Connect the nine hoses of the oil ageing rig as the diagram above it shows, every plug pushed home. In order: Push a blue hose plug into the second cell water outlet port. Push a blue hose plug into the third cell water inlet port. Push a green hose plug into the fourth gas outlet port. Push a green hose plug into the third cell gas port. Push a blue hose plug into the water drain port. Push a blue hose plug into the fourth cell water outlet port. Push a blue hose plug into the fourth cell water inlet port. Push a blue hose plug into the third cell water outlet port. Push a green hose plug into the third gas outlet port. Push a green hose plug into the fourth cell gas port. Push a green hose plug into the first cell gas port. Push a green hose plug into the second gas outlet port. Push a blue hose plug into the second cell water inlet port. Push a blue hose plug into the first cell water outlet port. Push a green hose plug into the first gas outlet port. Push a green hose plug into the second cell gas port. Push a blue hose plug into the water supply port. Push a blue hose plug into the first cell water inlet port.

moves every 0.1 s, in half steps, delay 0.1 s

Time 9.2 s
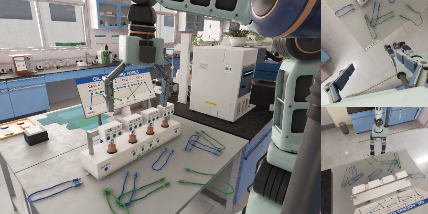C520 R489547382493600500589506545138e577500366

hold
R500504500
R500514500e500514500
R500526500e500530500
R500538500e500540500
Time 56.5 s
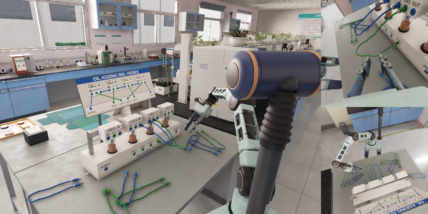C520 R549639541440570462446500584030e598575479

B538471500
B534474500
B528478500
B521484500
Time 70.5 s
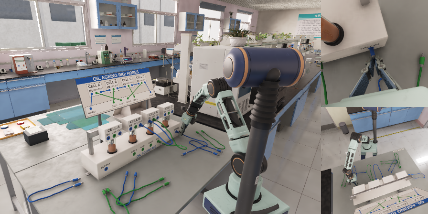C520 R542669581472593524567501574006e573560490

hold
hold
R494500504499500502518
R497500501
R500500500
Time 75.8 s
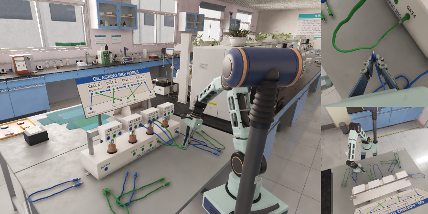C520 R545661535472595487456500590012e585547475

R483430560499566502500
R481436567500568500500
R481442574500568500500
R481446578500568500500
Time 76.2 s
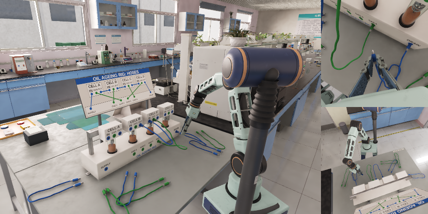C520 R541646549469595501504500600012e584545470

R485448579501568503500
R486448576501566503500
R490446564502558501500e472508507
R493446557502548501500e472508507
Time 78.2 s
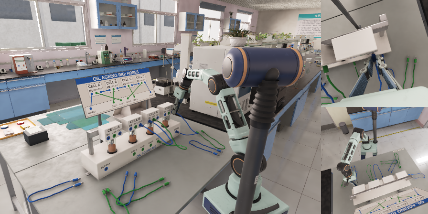C520 R530625580476595522568500573012e571553480

R467498522
R469496521
R469498521
R469498521
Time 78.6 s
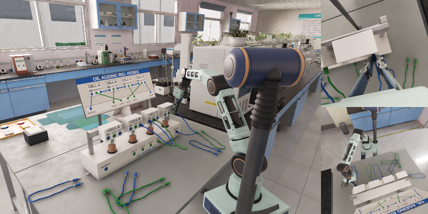C520 R529625580477595521568500573012e570555483

hold
R471498517
R487498508507500505500
R501500498503500503500
R503500497501500503500
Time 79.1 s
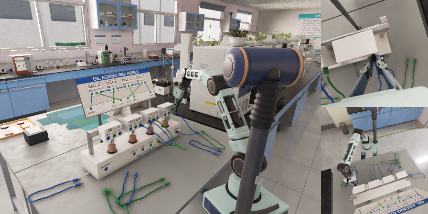C520 R529625580477595522568500573012e570555482

R503500497
hold
hold
R501500498500500500511
R500498500
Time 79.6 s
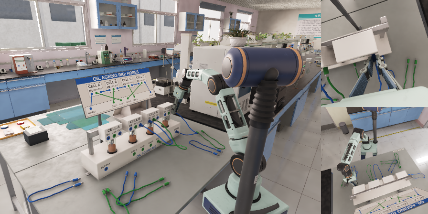C520 R529625580476594522568500573012e571554481

hold
hold
hold
R503476497
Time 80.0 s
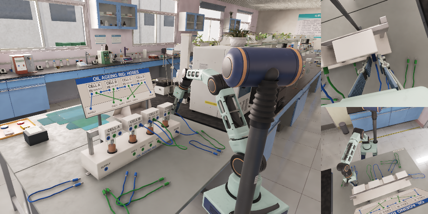C520 R529625580476594522568500573023e571554481

R509450493500502500500
R522428480500510500500
R535424468500522500500
R545434456500540500500
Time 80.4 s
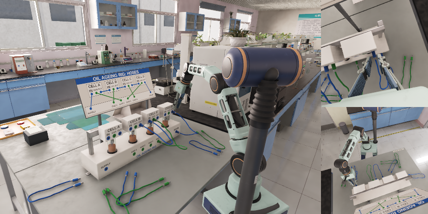C520 R534612576478594525574500567023e574549475

R551452450498554499506
R552468448498562499500
R553480451498566499500
R554492449498568499500
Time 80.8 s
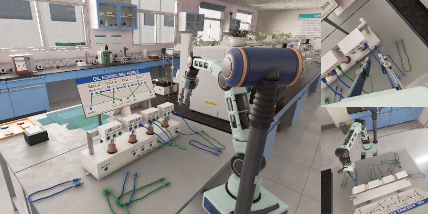C520 R544604567488594531594501535029e578543463

R556500448498570499500
R556508448498570499500
R556514448498570499500
R556522450498568499500
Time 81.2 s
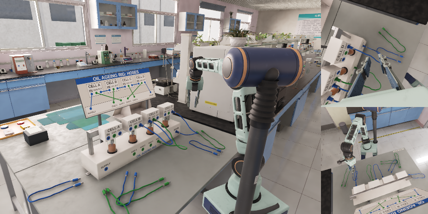C520 R556604555505594532599501483029e583539452

R553528451498568499500
R551534456498570499500
R551538458498570499500
R548544460498568499500
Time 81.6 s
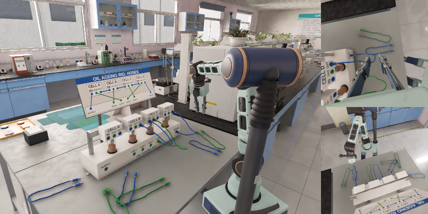C520 R568611545520595525577501437030e588538447

R547548462498568499500
R544552465497570501500
R543556468499570502500
R540560472500570500500
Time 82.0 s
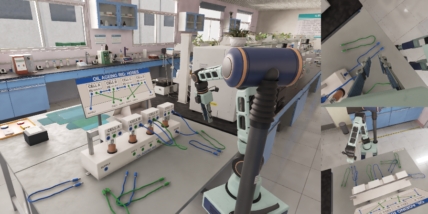C520 R578622537529595512536500407029e587538448

R536564477500570500500
R531566483500568500500
R530568487500568500500e459516539
R527570490499568502500
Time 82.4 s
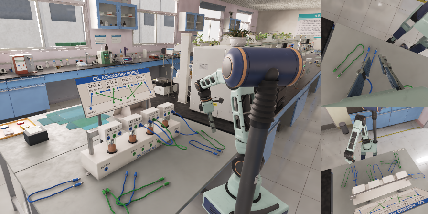C520 R585636532531595495484500401029e582540453

R523574495499566502500
R520578503500558500500
R514580507500546500500
R512574508502530501500
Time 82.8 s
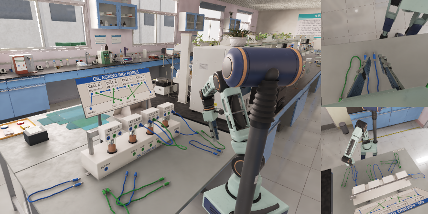C520 R590653532525595481441500419029e572545465

R507562511502516501500
R502546507
R501530504
R501514498
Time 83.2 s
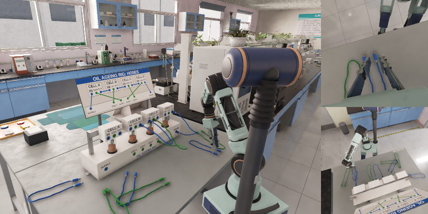C520 R591665534523595479432500426029e567551474

R500504500
hold
hold
R497516503500498500500
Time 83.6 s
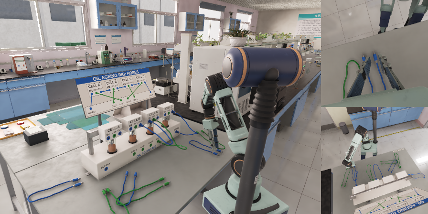C520 R592666534523595479433500426030e567552475

R494534504500496500500
R497540503
R500534500
R503526497
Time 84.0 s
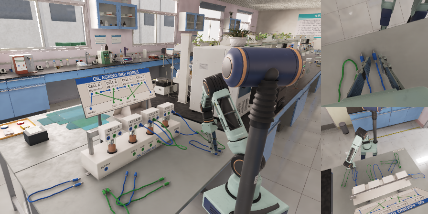C520 R591673534523595479434500425029e565554478

R501518498
hold
R500506500500498500490
R500506500500498500490
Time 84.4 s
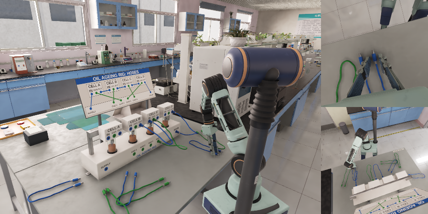C520 R591675534523595480434500425029e564555479

R500506500500500500490
R498506499500500500480
hold
hold
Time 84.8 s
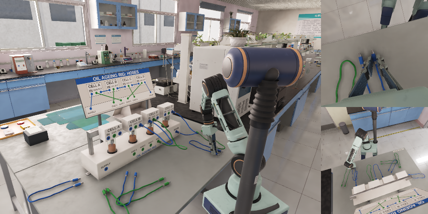C520 R591675534523595480435500424013e564555479

hold
hold
hold
hold
R498486499498500499500
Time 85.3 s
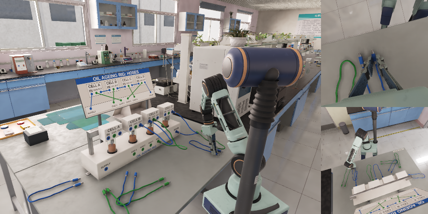C520 R591675534523595480435500424012e564555479

R501468496
R513458481496496499500
R528462461493490495500
R542462441487476493500
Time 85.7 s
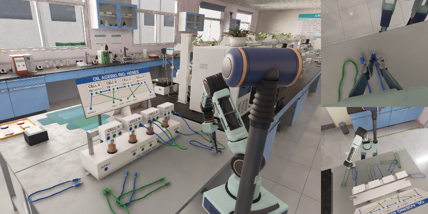C520 R592670532524595479436499423012e566553476

R549458426483460494500
R550454424480446495500
R544454429478438497500
R533448435477438498500
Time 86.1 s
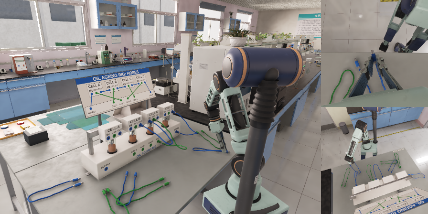C520 R602661518534591478459493409012e574544463

R522442442478440501500
R501438460480444503500
R477440481480446503500
R451444506479444505500
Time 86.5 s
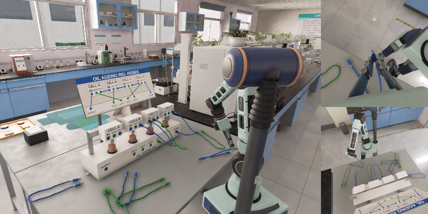C520 R607649506542589482503479402012e590538447

R436448526478440509500
R427456538478438514500
R423464545481436517500
R423472549485436518500
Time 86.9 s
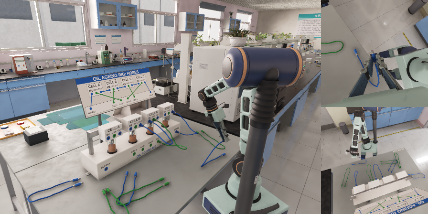C520 R594637510543589488547466418012e591537444

R423476551488436521500
R422480553490436522500
R422480553494436523500
R424484554498436525500
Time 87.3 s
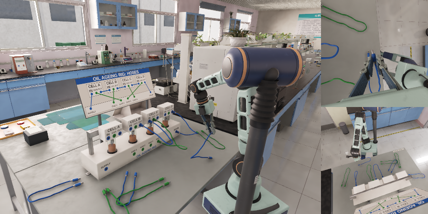C520 R577632521533594497583469454012e587538446

R425484556500434525500
R425486556502434524500
R423488556504434525500
R425490556507436524500
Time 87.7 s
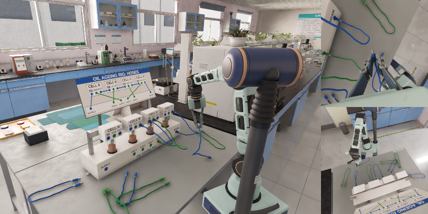C520 R560628533515599508599485500012e584539449

R425490556509436522500
R423490558512436521500
R422492560513438517500
R423494562514448515500
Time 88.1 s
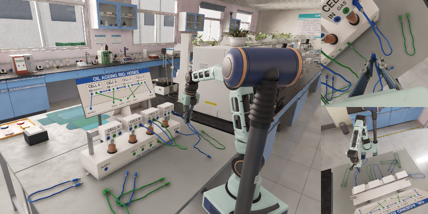C520 R543626545493599515589499546012e580540454

R424496560512460513500
R433498551512474508500
R447500543509488505500
R464500530505496504500
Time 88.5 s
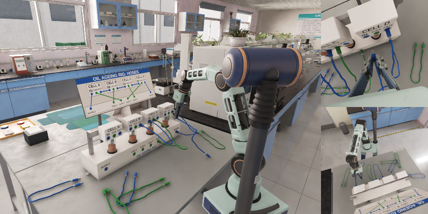C520 R527625558479596519570501571012e574545464

R478502522e481512512
R488502511
R495500502502500501500
hold
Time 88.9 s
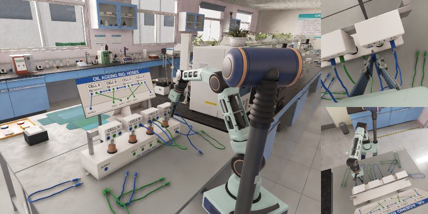C520 R521625563477595521569500572012e570547467

R503500499
hold
hold
hold
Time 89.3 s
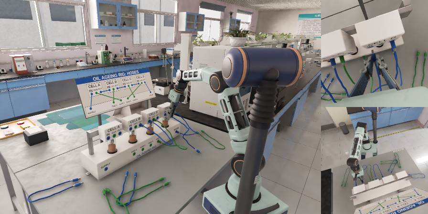C520 R521625563477595522569500572012e570547467

hold
hold
hold
R497498501498496499500
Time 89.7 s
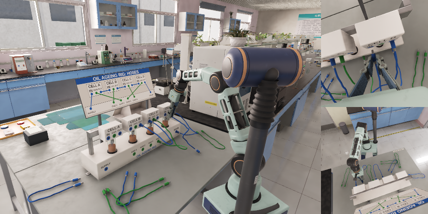C520 R522625563477595522569500572012e570547467

R492498504498494499500
R488500509
R485500512
R485500514502500501500
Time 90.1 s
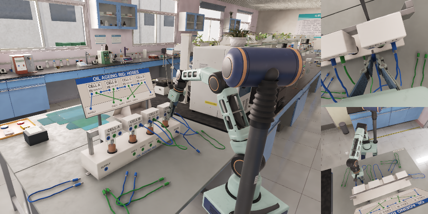C520 R520625564477595520567500574012e569548469

R482502515
R476498519505500504500
R469498523506500506500
R468498525
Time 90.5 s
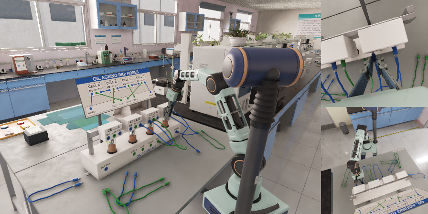C520 R518625566477595520567500574012e567551472

R466498524507500509500
R471498522
hold
hold
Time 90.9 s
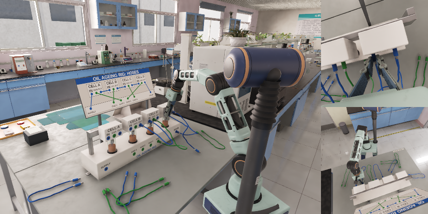C520 R517625567477595521567500574012e566551473

R474498519506498506500
R488498509505498504500
R503500497504500501500
R506500496502500501500
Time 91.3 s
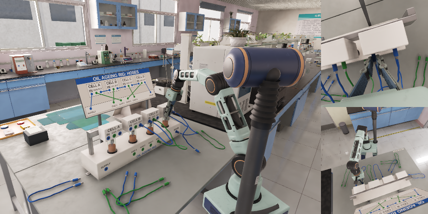C520 R517625567477595520567500574012e566551472

hold
R504500495
hold
R504500495498500499512
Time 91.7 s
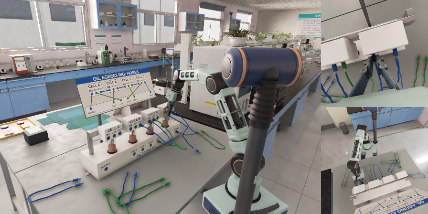C520 R517625567476595522567500574012e567550471

R503500497
R499500502500500500500
hold
hold
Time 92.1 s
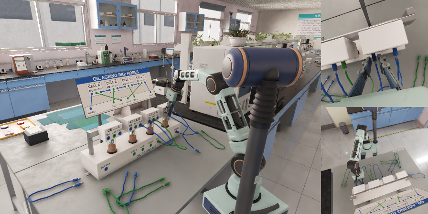C520 R517625567476595521567500574024e567550471

hold
R503476499
R505450498
R512434496498508499500
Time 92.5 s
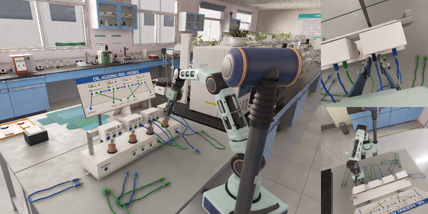C520 R517622567476595521567500574024e568550471

R519438494497518497500
R535454485494532494500
R551476475492544493505
R557498469489556494500
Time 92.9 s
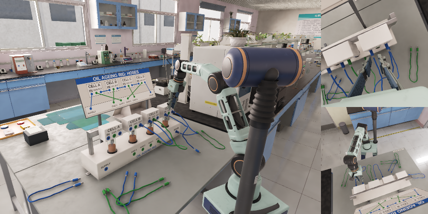C520 R523610564483596522580500561024e569548469

R560514468487564493500
R558524467483566494500
R556530467482566496500
R554534468484568498500
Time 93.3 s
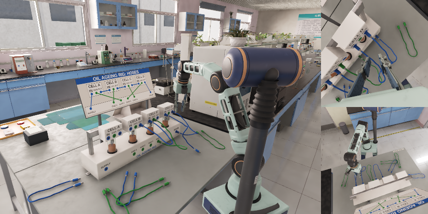C520 R536614557496599517598501517029e570546463

R552538467484568498500e493500495
R551540469483566500500e492502497
R547544470483566505500
R547546470485568507500
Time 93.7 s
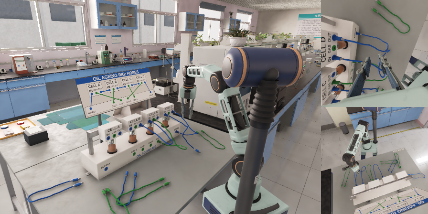C520 R547622550501600505594500467029e569545462

R544546471487566508500
R540548472487566508500
R539550473488566511500
R536552475492566512500
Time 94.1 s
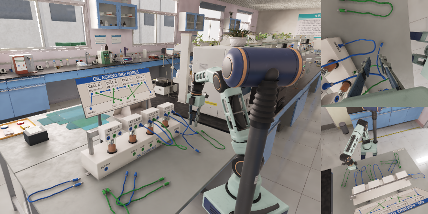C520 R557633544495600495566500425029e572545462

R536554477493566513500
R531558477493566514500
R526560480495564515500
R521564482498556512500
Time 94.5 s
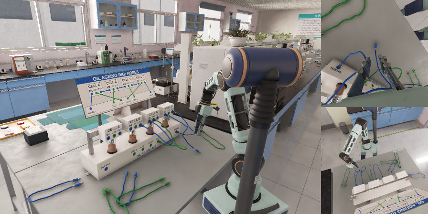C520 R564645538481598496522500402029e576543460

R515568486500546511500
R505566491500530506500
R497560497501514503500
R494546500
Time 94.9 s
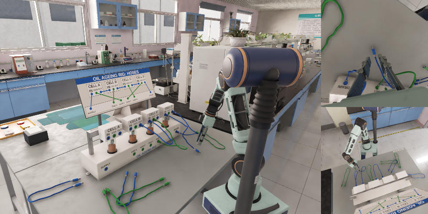C520 R566659536474597502492500400029e577543461

R496530501e480510516
R497514501500500500500e487506508
hold
hold
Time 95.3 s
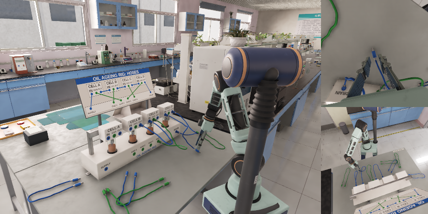C520 R565665536474597502491500400029e573545465

hold
R494516500
R487534502500498500500
R487540502
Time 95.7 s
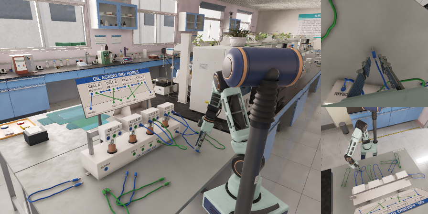C520 R565668536474597502492500400029e573546465

R491536501
R498526499
R498518499
R499508502
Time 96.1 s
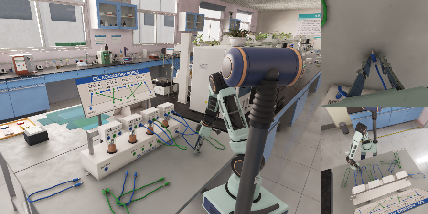C520 R563675536474597502492500400029e570548470

hold
hold
R500502500500500500470
hold
hold
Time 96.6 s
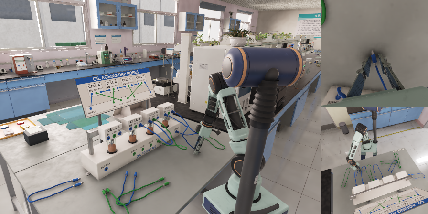C520 R563675536474597502492500400028e569549471

hold
hold
hold
hold
